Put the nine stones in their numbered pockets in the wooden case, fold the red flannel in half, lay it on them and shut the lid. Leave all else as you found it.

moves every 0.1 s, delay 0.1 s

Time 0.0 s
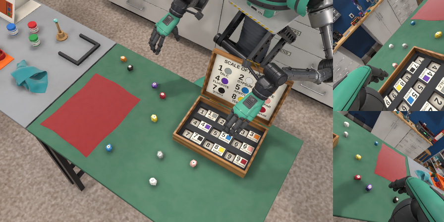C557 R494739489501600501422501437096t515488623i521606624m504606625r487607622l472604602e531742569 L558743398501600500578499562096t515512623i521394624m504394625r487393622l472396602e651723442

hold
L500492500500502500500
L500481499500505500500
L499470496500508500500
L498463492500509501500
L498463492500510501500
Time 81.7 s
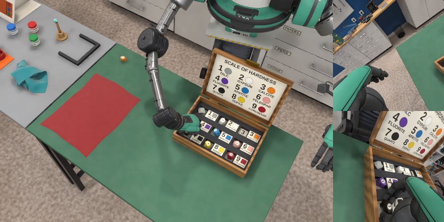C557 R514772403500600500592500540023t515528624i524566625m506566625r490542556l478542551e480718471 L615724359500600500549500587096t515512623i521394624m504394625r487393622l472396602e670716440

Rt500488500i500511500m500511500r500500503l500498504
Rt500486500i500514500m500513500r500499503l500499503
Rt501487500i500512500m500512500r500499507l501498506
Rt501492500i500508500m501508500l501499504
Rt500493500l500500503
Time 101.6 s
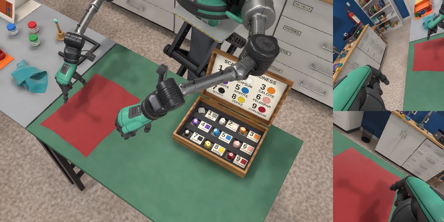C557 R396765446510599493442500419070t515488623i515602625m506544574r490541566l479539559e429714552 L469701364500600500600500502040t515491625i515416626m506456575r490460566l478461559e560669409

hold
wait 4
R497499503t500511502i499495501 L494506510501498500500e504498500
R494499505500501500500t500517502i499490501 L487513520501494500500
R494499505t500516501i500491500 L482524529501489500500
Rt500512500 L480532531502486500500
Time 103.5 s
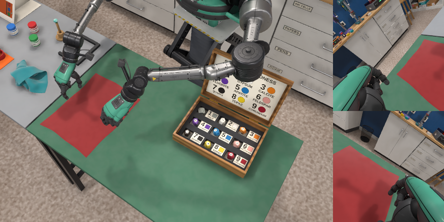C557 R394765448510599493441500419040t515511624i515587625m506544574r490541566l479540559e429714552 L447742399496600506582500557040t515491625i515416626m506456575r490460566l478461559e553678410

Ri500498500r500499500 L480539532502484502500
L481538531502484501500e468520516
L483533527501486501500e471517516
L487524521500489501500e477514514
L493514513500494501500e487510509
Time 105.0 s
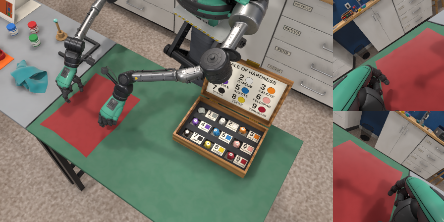C557 R394774448511599493440501420039t515510624i515584626m506544575r490540566l479540559e431716551 L435774417491599508559499581040t515491625i515416626m506456575r490460566l478461559e534696422

R500509500 L500509500e497502502
hold
hold
Rt500499500
hold
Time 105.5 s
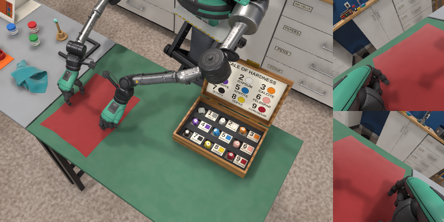C557 R395778448510599493441500419039t515510624i515584626m506544575r490540566l479540559e432718550 L435778417490599508559500581040t515491625i515416625m506456575r490460566l478461559e533697423

R500503500t500499500 L501505500i500499500
R500504500
R500506500 L501506500
Rt500498500 Lt500500499
hold
Rt501498500 Li499500500
hold
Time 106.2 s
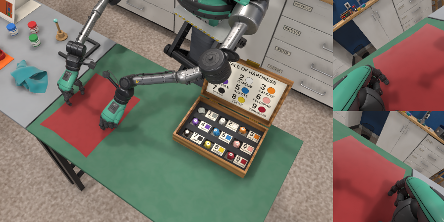C557 R394778448510599493441500420039t515509624i515584626m506544575r490540566l479540559e432718550 L435778417490599507559500581040t515491624i515415625m506456575r490460566l478461559e533697423

hold
R500507501t500505500i500495500 L500507499t500493501i500506500
R500508501t500511500i500489500 L500508499t500488501i500511500
Rt500512500i500488500 Li500512500
Rt500501500i500496500 Lt501498500i501501500
Rt501515499i502487498m500500498r500501499l500500499 L501509499t501485498i502513498m500500498r500500498l501499499
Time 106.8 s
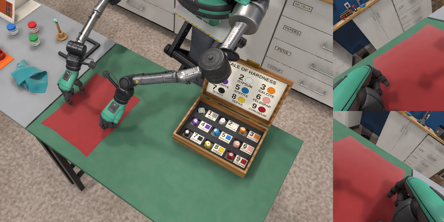C557 R395778448510599492441500419035t515511624i514579626m506544575r490540566l479540559e432718550 L435778417490599508559500581037t514490625i514419626m506456575r490460566l478461559e533697423

Rt502530494i503473493m500500497r500500497l500500497 Lt502470494i503527494m500500497r500500497l501500497
Rt503541489i504464488m500500497 Lt503460490i504537489m500500497r500500497l501500497
R498508499500500500500t504542488i504474490m500500497r500500497l501500498 Lt504459489i504529490m500500497r500500497
Rt503527490i503485494m500500497r500500497l501501498 Lt503468489i503516494m500500497r500500497l500500498
Ri502486495m500500497r500500497l501501498 Lt502477492i502512496m500500497r500500497l500500498
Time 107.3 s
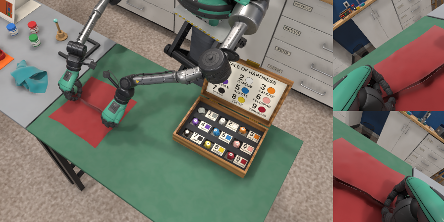C557 R395779449511599493441501420000t517536620i519551619m506544570r490540562l479540556e432718550 L436779418490599508559499581000t516465620i519450618m506456570r490460562l479461556e533698423

Rt502524491i502485494m500500497r500500497l500500498 Lt503476491i501513494m500500497r500500497l500499498
Rt502522492i502487495m500500497r500500497l500500498 Li501515493m500500497r500500497l501499498
Rt501517495i501491497m500500497l500500498 Lt502480493i501512496m500500497l500499498
R499506499t500511497i499495499m500500497r500501498l500501498 Lt502487497i501506499m500500497r500499498l500499498
Rt499507499i497499501m500500497 Lt501491499i500502501m500500497
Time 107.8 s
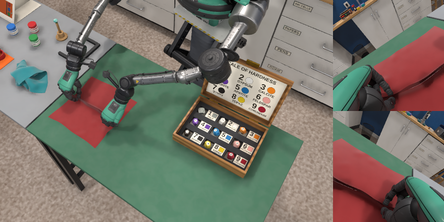C557 R395778448510599492441500419000t516537622i518552622m506544565r491540558l479540552e432718550 L435779418490599508559499581000t515464622i517449621m506456565r491460558l479460553e533698423

Rt500504500i500500501m500501498r499501499l500501499 Lt501493499i500500501m500499498r499499498l500499499
Rt500502500i500501501r499501499 Lt501495500i500499501r499499499l500499499
Rt500501501m500500501r499502500 Lt500497500i499498501r499498499
Rt499499501i499502501m500500503r500501501l500499502 Lt500498500i499497501m500500502r500499501l500500501
Ri499502501m500499504r500500503 Lt500499500m500501503r500500503l501501502
Rm500500504r500499503l501499503 Li500497501m500501504r500501504l501502503
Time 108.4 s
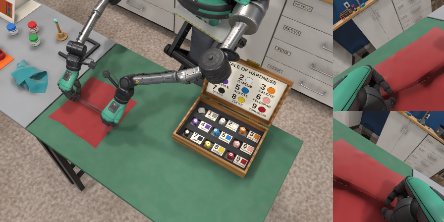C557 R395778448510599492441500419000t516537623i516556624m506544565r490542558l478541552e432718550 L435778417490599508559499581000t515465623i516445624m506455564r490458557l478458552e533697423

R499506499t500503499i500498499m500500504r500499503l501499503 L500507497t500496499i500502500m500501504r500501503l501501503
R499504499t500509497i501492497m500500501r500500501l501500501 L500505497t500490497i501507497m500500502r500500501l500500501
R499503499t501514495i502487495m500500498r500501498l500501499 L499503497t501485495i502512495m500500499r500499498l500499499
R498501499m500500497l500500498 L499502497m500500497l500499498
Rm500500497r500501497l500500498 L499501497m500500497r500499497l500499498
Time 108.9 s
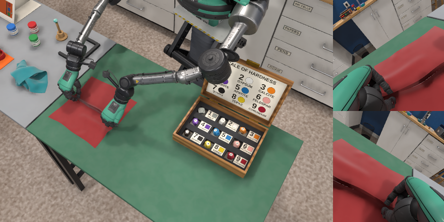C557 R395778448510599493441500419000t516538623i517553623m507544567r490542560l479541554e432718550 L435778417490599508559499581000t516464623i517448623m506456567r490458559l479459554e533697423

R499500500m500500497r500501497l500501498 Lm500500497l500499498
L500500498m500499498r500499498
R500498500m500501498l500501499 L500499498m500499498
R500496499 L500496498
R500493500l500500499 L500493499
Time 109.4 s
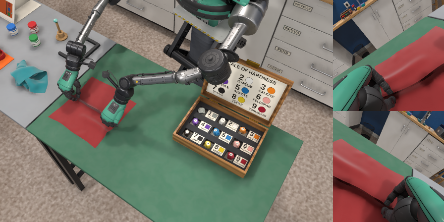C557 R394778448510599493441501419000t516538623i517553624m507545563r490543557l478542552e432718550 L435778417490599508559499581000t516463623i517448623m507455563r490457557l478458551e533697422

R500489500 L500488500
R500484501 L500484501
R500480500 L500480501
R500477500 L501478501
R500481500 L501481500e502488495
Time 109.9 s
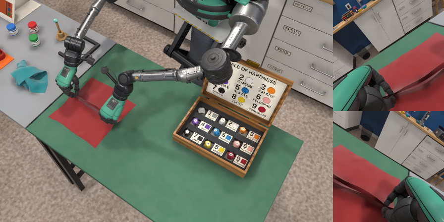C557 R394771448510599493441500420000t516538623i517553624m507545563r490543556l478542551e431716552 L435771417490599508559500581000t516463623i517448623m507455563r490457556l478458551e534694421

R500490500 L500490500
hold
hold
hold
hold
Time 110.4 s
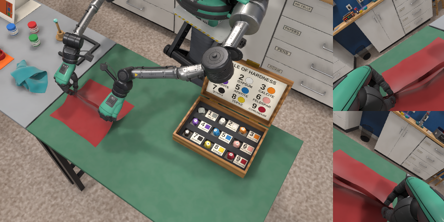C557 R394767448510599493441501420000t516538623i517553624m507545563r490543556l478542551e430715552 L435767417490599508559499581000t516463623i517448623m507455563r490457556l478458551e535691419

hold
hold
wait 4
R501489501 L501489500
R501477501 L501477500
R502464501e492486503 L502465500
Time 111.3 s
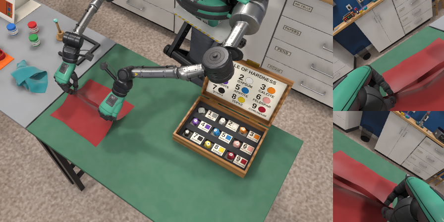C557 R394764448510599493441500419000t516538623i517553624m507545563r490543556l478542551e430715552 L435765417490599508559499581000t516463623i517448623m507455563r490457556l478458551e535691419

R505459501 L504459501
R508454502501500500500 L509453501501501499500
R514452502502501499500 L514452501e515476490
R521453503502501498500 L520453501502502499500e520475489
R529457505502501498500 L527457502502502498500
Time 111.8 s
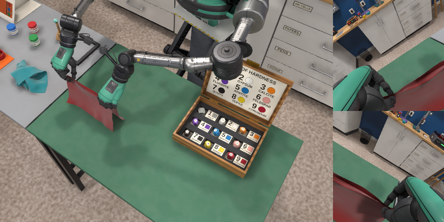C557 R399743449511599494440502420000t516538623i517553624m507545563r490543556l478542551e426708554 L439743417491599509560499580000t516463623i517448623m507455563r490457556l478458551e541681415

R536464507503501498500 L534463504503503497500
R542470508504502497500 L539470504503503497500
R546477508504502497500 L543477504504503497500
R548482508504502497500 L546483504504503496500
R550487508504502496500 L547487505504504496500e542491496
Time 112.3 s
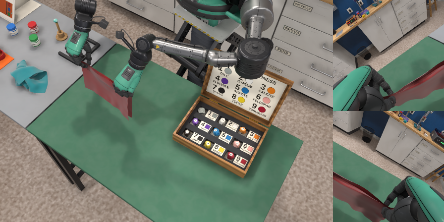C557 R418727452514599498438507422000t516538623i517553624m507545563r490543556l478542551e424704554 L458727419495599514563492577000t516463623i517448623m507455563r490457556l478458551e557673410

R550491508504502496500 L547491505504504496500
R547495508504501497500e501500489 L544494504504503497500
R542497507504501497500 L539497504504502497500
R534498506503501497500 L532499503503502497500
R526499504503501498500 L524499502502502497500
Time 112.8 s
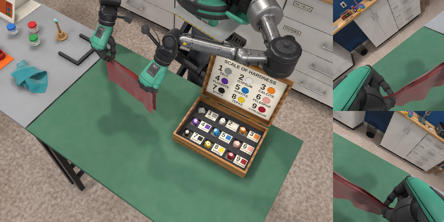C557 R442723456519598503436515425000t515538623i517553624m507545563r490543556l478542551e425705550 L479724421500598520566485573000t516463623i517448623m507455563r490457556l478458551e578671409

R514500503 L513500501
R505500501501500499500
L500500501
hold
hold
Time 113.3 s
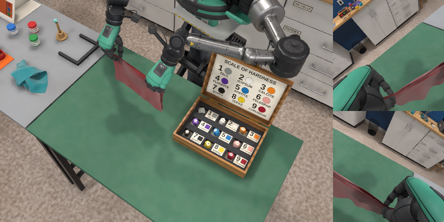C557 R447723457521598505436518426000t515538623i517553624m507545563r490543556l478542551e425706547 L484723422503598521567483572000t516463623i517448623m507455563r490457556l478458551e583672410

hold
hold
B498503501
B495509504
B491517506
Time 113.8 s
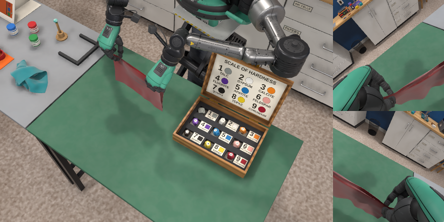C557 R447723457521598505436518425000t515538623i517553624m507545563r490543556l478542551e426706547 L485724422503598521567482572000t516463623i517448623m507455563r490457556l478458551e584672410

B488523509
B484529511
B481535514
B478540515
B476543517
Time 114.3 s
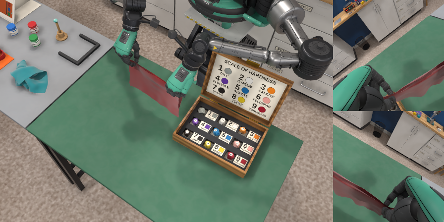C557 R465723449521598506439518423000t515538623i517553624m507545563r490543556l478542551e439706540 L504723416502598521564482575000t516463623i517448623m507455563r490457556l478458551e601672407

R502499500 B474545518
B474547518
B473548518
B474548518
B474546518
